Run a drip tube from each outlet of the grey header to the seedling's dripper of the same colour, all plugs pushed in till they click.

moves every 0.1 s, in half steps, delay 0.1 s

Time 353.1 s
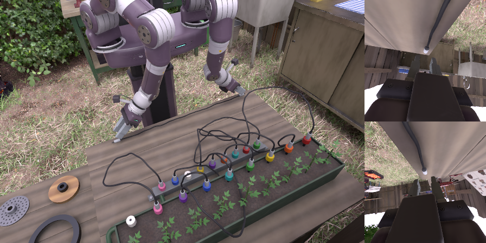C545 R421668402434568468543500410031e478563406 L562668465566568531457501590028e527561436

hold
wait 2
R497500500
L497500500
R497500500
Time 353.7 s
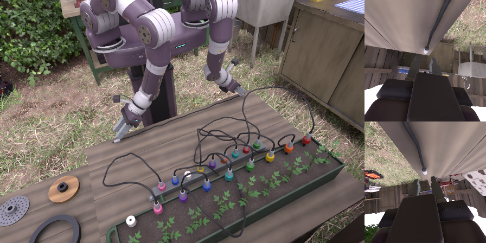C545 R421668401434568468543500410031e477563405 L562668465566568531457501590028e527561436

L497498500
hold
hold
R489512497500500500491 L507510505500500500494
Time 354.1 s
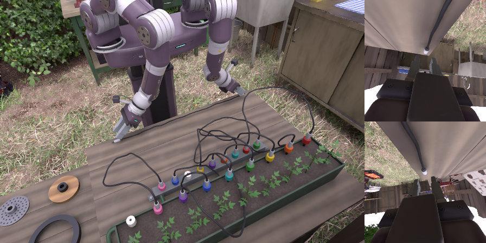C545 R421668401434568468543500410031e477563405 L562668465566568531457501590028e527561436

R482526492 L514522506
R485528492 L510526505
R493524495 L504524504
R497518500 L500518503
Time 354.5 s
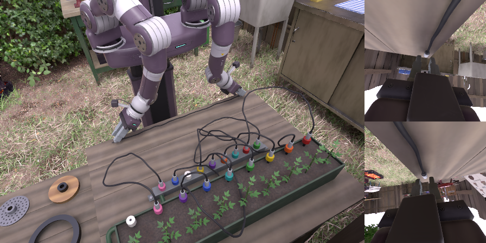C545 R418673399434568469543500410022e474569402 L564673466566568531457500590022e530566437

R499512501 L500510503
L499504501
hold
R499500501500502500478 L499500501500500500478
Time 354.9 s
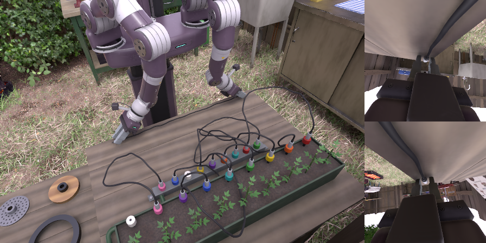C545 R418675399434568468543500410022e474571402 L564675466566568531457501590022e530568437

hold
hold
hold
hold
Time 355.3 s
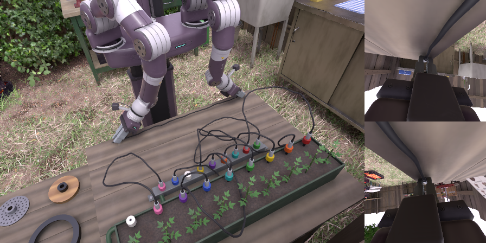C545 R418675400433568469542500409011e474571402 L564675466566568531457501590011e530568437

hold
R503484503500500497500 L496484501499500501500
R504464504502502496500 L494462500496498501500
R508436509507506493500 L489434497487496501500
R511412512512510489500 L485412495479492500500
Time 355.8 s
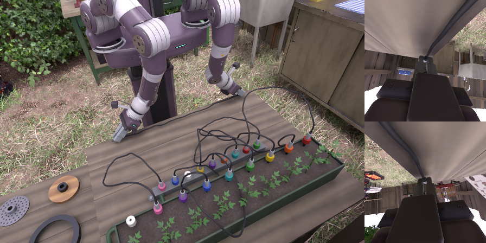C545 R419670400435570471541501409011e473561401 L564670465565570529456503590011e529559438

R513400515516514485500 L484400491473490500500
R516396515518518484500 L482396489470488500500
R519394515518522484500 L482394489467488500500
R521396511517522482500 L481396485467490500500
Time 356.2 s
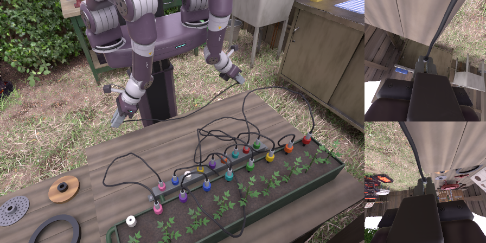C545 R423648403441580486532507405011e465530401 L560648463563575518450521584011e524533449

R524398500515522484500 L480400475469490501500
R526404484512524484500 L481404464467490502500
R535416464511524482500 L480414445466490504500
R540428443510524481500 L481428428466490504500
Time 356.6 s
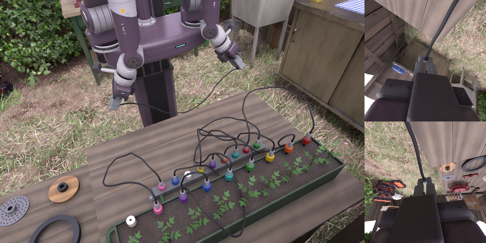C545 R429627401452587503517513402011e451506406 L556627456561579503444540573011e516511464

R541444426507526481500e468474510 L483446416466492504500e492446473
R543458413504526480500e468492491 L484458407467492505500e498458456
R545472400503524479500 L486474400466494507500e494480481
R544480399497524479500 L486480400466494507500e492496500
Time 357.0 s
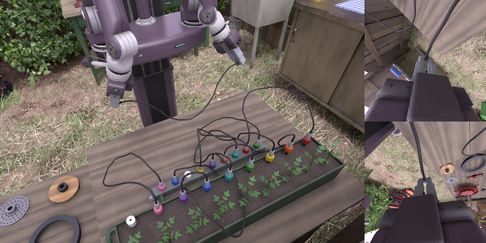C545 R438616384466593515500516401011e443502405 L552616438558580487438554557011e514502461

R542488400494522478500 L487486404464494508500e495504494
R541492402491522478500 L485490406466494509500
R541496399488522478500 L484494401467496511500
R540498394488522478500 L481496398465496512500
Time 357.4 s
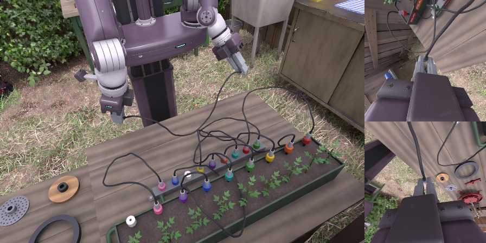C545 R448614362484597516486514402011e441508397 L549613417555578470432562539011e513504458

R536500393487520477500 L476496398465496512500
R534500394486518478500 L467496398467496514500
R531500400484518476500 L459498397468496518500
R528502405484518476500 L452500398469496520500
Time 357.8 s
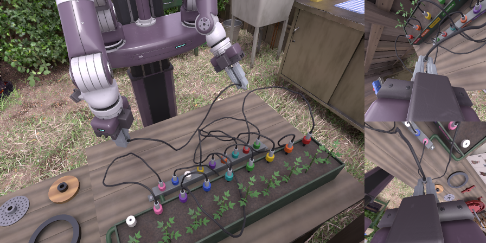C545 R456614339502600509473510404011e440518388 L543613394549574453425563521011e512510453

R519502413483518478500 L441500405471494521500
R514502423481516476500 L433502410472494523500
R506504438483516475500 L422504419475494526500
R498508453483516475500 L413508427479494527500
